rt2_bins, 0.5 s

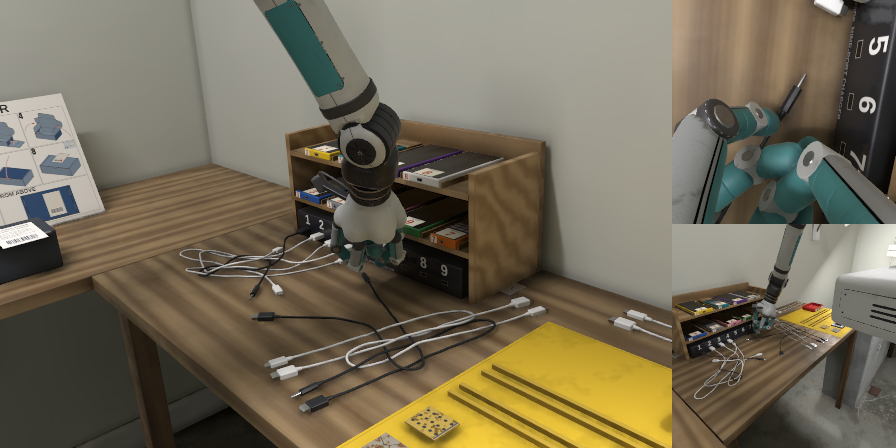R 661 33 40, 18 37 -91, 81 -58 -7, 16, tips 0 -19 146, -21 8 90, 11 14 147, 11 2 116, 10 -8 114. Base. Camera 159 -779 459, 45 82 -34, 86 -50 -7

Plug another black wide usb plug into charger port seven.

0 132 144 114 129 129 124 232 128 130 127 128 128 128 128 128 128 129 136 137 125 120 137 128 128 128
